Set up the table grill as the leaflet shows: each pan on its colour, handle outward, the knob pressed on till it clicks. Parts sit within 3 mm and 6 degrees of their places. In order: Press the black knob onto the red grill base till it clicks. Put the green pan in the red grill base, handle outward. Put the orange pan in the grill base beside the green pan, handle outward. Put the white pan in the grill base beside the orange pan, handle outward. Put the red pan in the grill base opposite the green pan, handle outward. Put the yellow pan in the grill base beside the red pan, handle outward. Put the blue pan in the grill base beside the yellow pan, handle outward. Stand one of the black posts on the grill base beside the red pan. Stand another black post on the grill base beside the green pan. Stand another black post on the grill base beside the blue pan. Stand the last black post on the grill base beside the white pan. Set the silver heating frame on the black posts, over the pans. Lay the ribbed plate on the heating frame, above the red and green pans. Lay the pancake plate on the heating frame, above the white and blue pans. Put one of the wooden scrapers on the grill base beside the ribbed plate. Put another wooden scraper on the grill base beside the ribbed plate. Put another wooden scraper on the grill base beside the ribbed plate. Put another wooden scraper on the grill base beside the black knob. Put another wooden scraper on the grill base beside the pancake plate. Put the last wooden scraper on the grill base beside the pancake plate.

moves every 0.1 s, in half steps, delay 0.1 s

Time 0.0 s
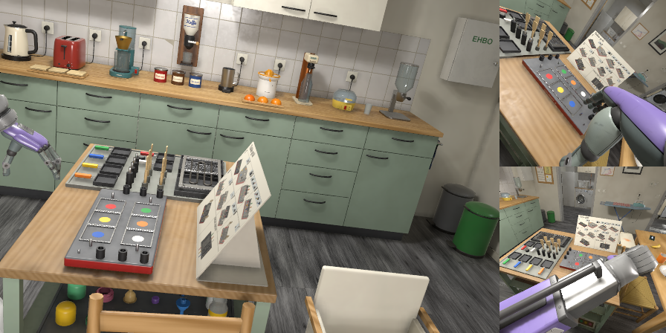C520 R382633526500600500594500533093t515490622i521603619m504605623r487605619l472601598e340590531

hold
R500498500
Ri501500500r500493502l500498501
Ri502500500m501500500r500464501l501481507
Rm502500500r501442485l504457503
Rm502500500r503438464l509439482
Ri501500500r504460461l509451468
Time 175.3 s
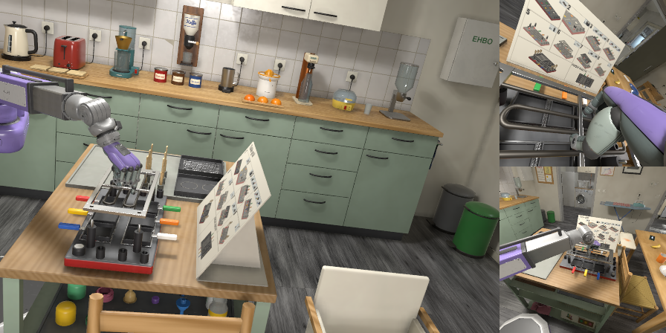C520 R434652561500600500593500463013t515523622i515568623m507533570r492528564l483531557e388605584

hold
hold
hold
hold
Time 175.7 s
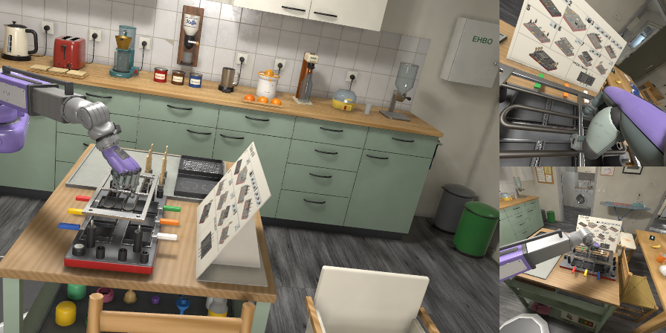C520 R434653561500600501593500463013t515523622i515568623m507533570r492528564l483531557e388606584

R500496503
hold
R500496503
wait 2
R498498501
R500502500503498500500
R502504499506498498500
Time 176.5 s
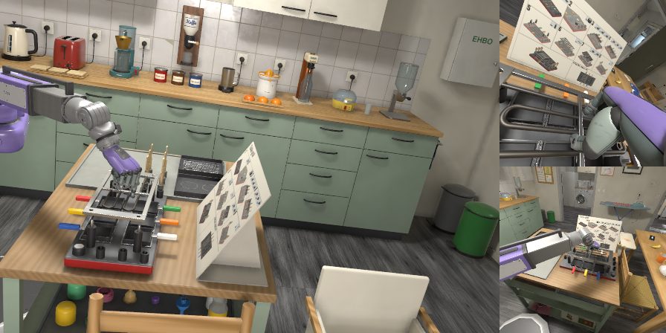C520 R434654561500600501593500463013t515523622i515568623m507533570r492528564l483531557e388606584

R502506499506498498500
R500508500503498497500
R500508500
R500508503
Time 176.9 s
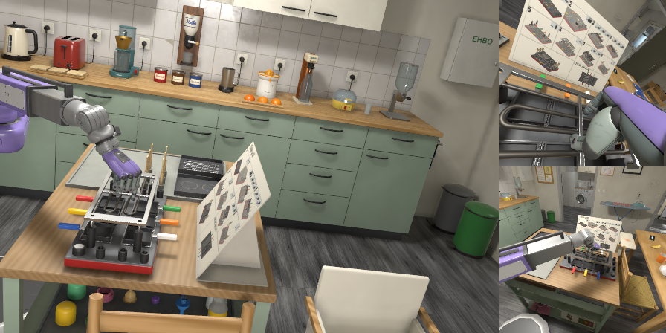C520 R434656561501600504593500465013t515523622i515568623m507533570r492528564l483531557e388608582

R500508503
R498508501
R498508501
R498508501
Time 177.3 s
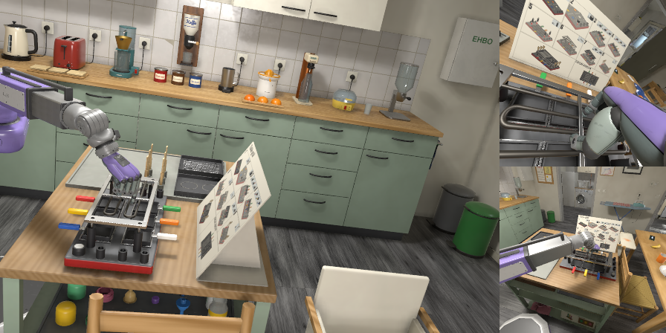C520 R435658561502600504594500465013t515523622i515568623m507533570r492528564l483531557e388610582

R498508501
R498508501
R498508501
R498508501
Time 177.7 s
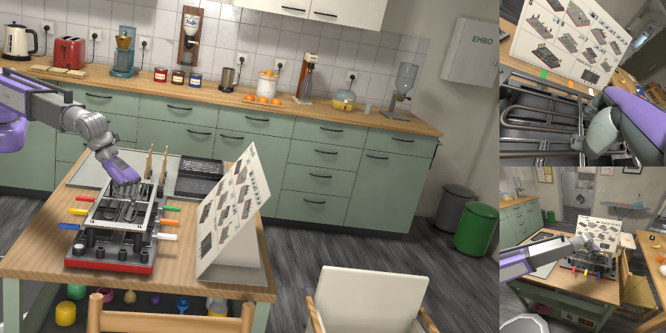C520 R434661561502600504594500465013t515523622i515568623m507533570r492528564l483531557e388612582

R498506501
hold
R498502501
R498496501
hold
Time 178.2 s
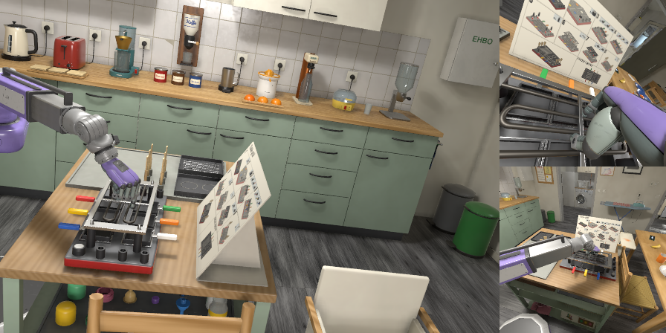C520 R434662561502600504594500465012t515523622i515568623m507533570r492528564l483531557e388614582

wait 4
R500500503t501512497i501488498r500500499
Rt500499500i500499500r500501500
Ri500501500r499500500
R500500500r500500499
Rt500499500i501500500r500500499
Ri500501500
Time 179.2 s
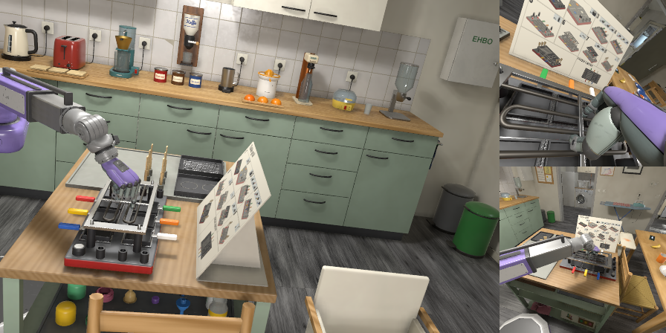C520 R434662561502600504594500465016t515521622i515570623m507533570r492529565l483531557e388614582

Rt500496500i500505500m500500501r500500501l500500501
Rt500494500i500508500m500502505r500500505l500500502
Ri500508499m500501510r499501509l500500509
Rt500498500i500503500m499502512l500500506
Rt499498500m499501507r499502507l500501509
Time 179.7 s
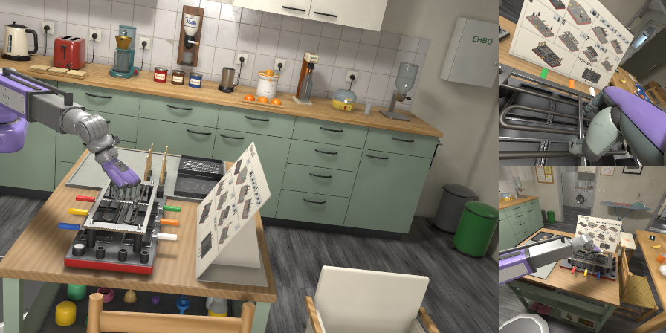C520 R435662561502600504594500465023t516517622i515577623m507534575r492529569l483531560e388614582

Rt499499500i500507499m499503508r500502505l499502508
Rt499500500i500503499
hold
Ri499500500
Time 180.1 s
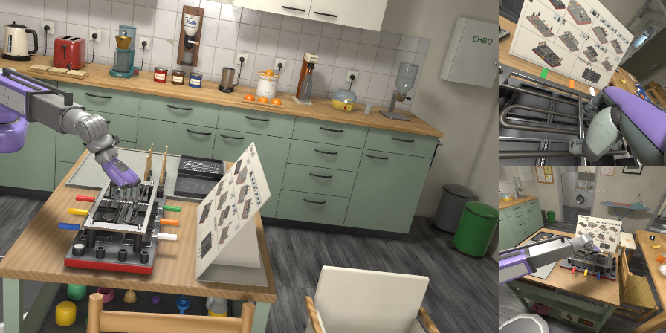C520 R434662561502600504594500465024t516518622i515578623m506536585r492531578l482532570e388614582

Rt500506499i500495500m500499499r500500499l501500500
Rt500513497i501488499m500498496r500499496l501499496
Rt500511498l502499496
R498496501t499495501i499505500m500501502r500500501l500500501
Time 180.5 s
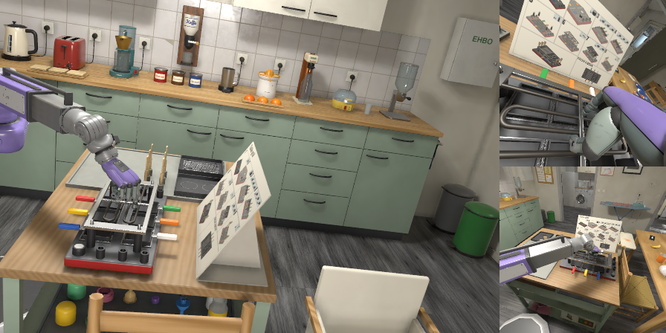C520 R434662561502600504594500465017t516522621i515573623m506536585r492531577l482532570e388614582

R500494503t499493501i499508500m500501503
R500486503t499492501i499509500l500501502
R498476501t500496500i500504500l500501502
R500472500t501500500i500501500
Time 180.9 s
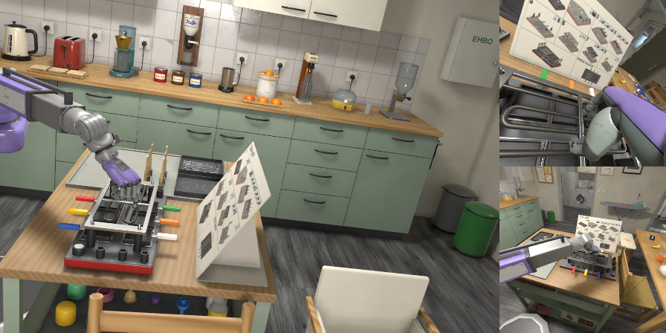C520 R434661561502600504594500465025t515517622i515577623m506536587r492531578l482532570e388613582

R500472500t500502500i500499500l500500501
R498478501
Ri500499500
hold
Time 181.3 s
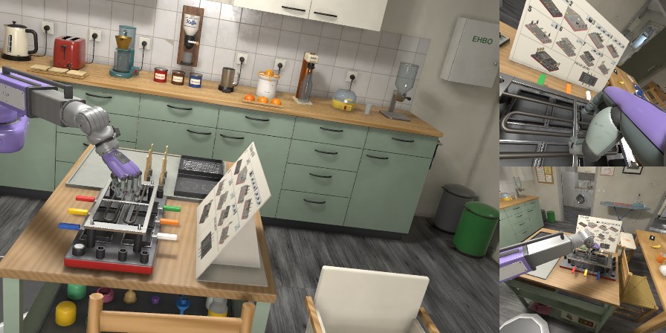C520 R434656561502600504594500465025t515517622i515578623m506536587r492531579l482532571e388608582

hold
hold
hold
R500500500
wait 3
